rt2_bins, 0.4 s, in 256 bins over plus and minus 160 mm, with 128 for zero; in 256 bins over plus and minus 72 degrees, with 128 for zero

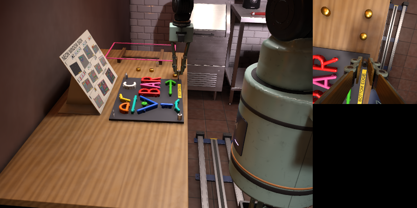R 324 -739 77, 0 0 -100, -100 -4 0, 18. Base. Camera 330 779 694, 6 -87 -48, -100 -8 2

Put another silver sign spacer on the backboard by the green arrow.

0 128 128 122 128 128 128 242 128 128 128
